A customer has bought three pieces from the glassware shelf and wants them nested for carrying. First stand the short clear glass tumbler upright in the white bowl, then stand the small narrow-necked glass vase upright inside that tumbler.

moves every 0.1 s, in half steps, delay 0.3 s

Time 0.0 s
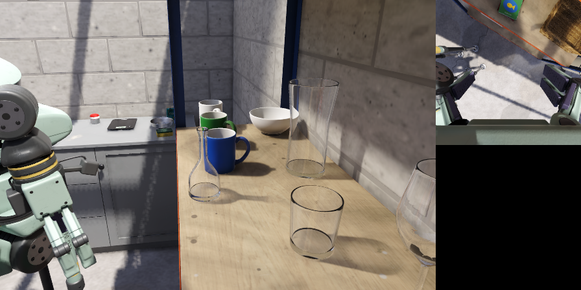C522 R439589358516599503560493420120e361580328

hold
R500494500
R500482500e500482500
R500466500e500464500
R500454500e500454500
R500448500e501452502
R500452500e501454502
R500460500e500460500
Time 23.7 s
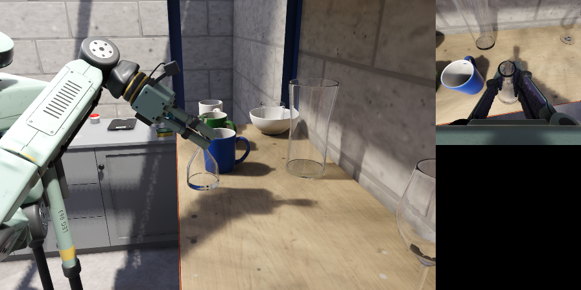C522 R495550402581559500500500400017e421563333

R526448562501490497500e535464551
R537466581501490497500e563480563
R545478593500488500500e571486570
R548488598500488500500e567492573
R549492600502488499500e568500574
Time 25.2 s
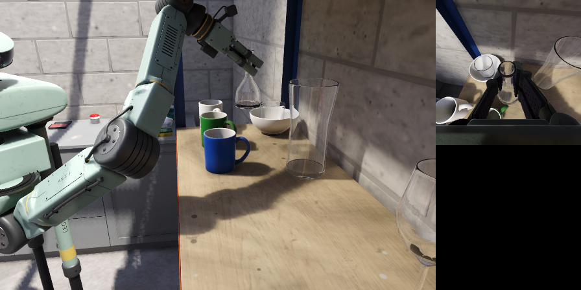C522 R528528472575560527533502406017e461558397

R559512586502490499500e488506598
R554514575502494499500e476496592
R541508552e473490570
R528504534501498497500
R513500515
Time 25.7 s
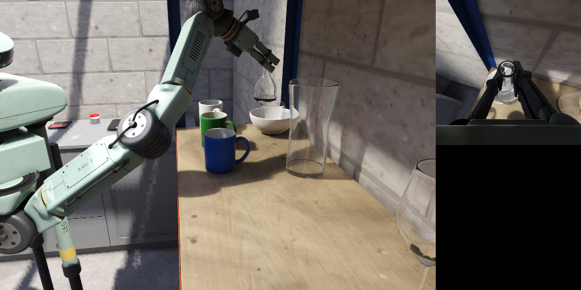C522 R542531494572560535541503409017e458558424

R505500504
hold
hold
hold
hold
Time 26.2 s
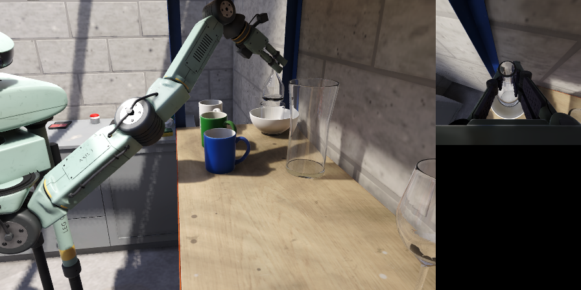C522 R547532500573559536542502409017e455557431

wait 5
R500502500
R500506500
R499508498
R499510498
R499510498
R500510500
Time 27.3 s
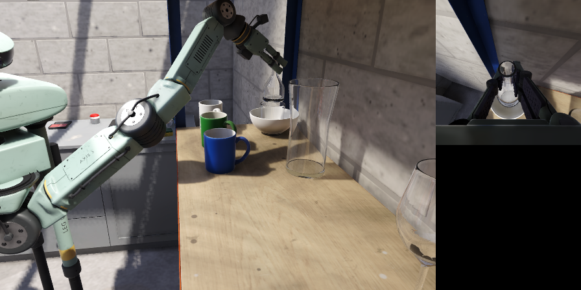C522 R547533500573559536542502409017e457558430

R500510500
R500510500
R500508500
R500510500
R500510500
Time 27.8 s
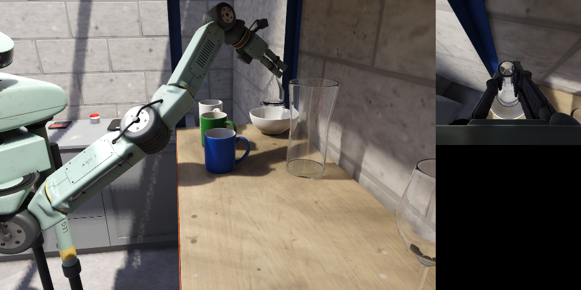C522 R547536500573559536542502409017e459561427

R500510500
R498510501
R497510499
R499510498
R502510499
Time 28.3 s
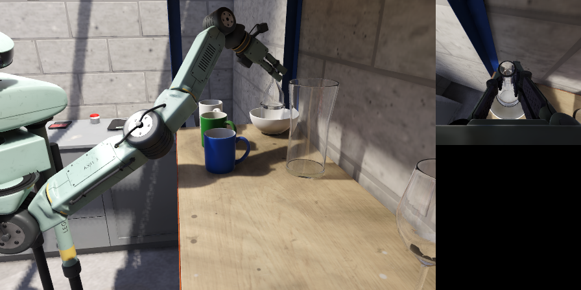C522 R547539500573559536542502409017e461563425

R500510500
R500510500
R500510500
R500510500
R500510500
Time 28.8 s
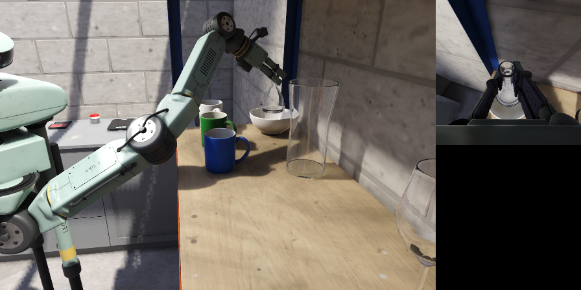C522 R547542500573559536542502409017e463565423

R500510500
R500510500
R500510500
R500510500
R500500500
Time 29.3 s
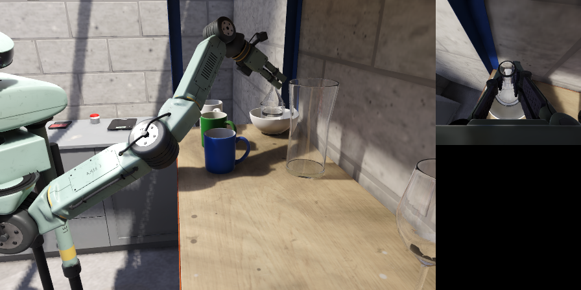C522 R547545500573559536542502409017e465568421

hold
hold
hold
hold
hold
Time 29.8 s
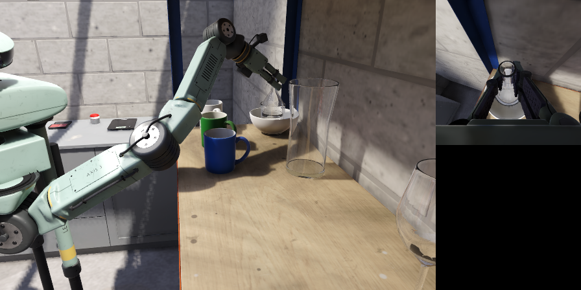C522 R547546500573559536542502409017e465568420

R500500500500500500525
hold
hold
hold
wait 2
R500500500500500500540
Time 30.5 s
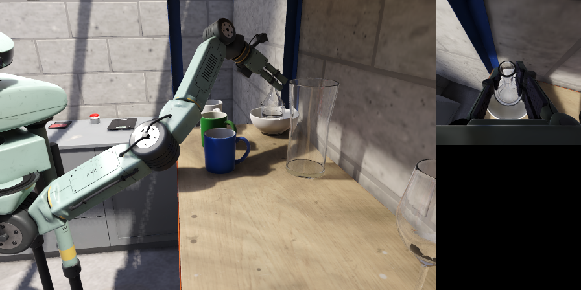C522 R547546500573559536542502409037e465568420

R491496497500500500540
R477492492500500500540
R460486481500500500540
R445482473500500500535
R430476466
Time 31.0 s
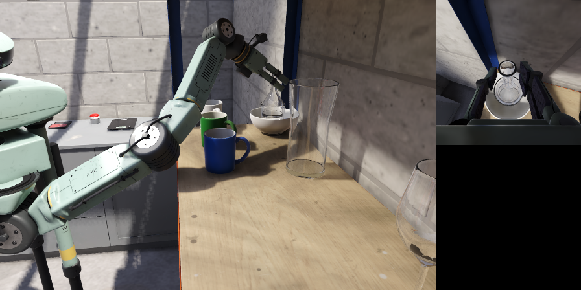C522 R545545499573559536542502409055e465568419

R424474465
R426474466
R430476469e498492472
R446482474
R464488483
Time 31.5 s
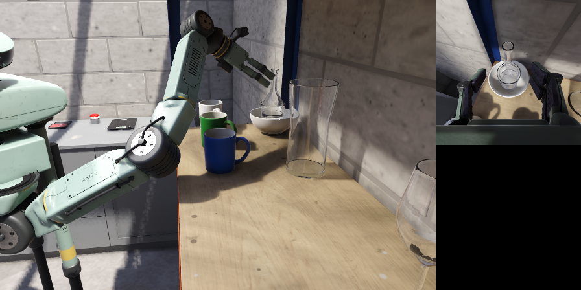C522 R529539492573558536542502409090e466566406

R480494492
hold
hold
R500500500
hold
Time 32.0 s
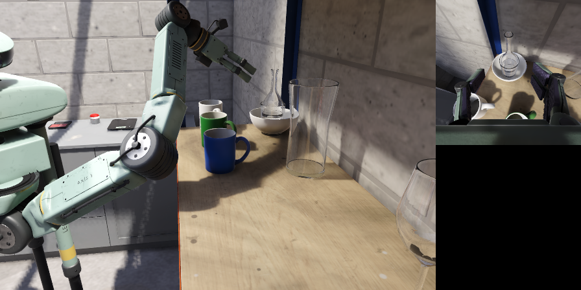C522 R518536487573558536542502409090e465565403

hold
hold
hold
hold
hold
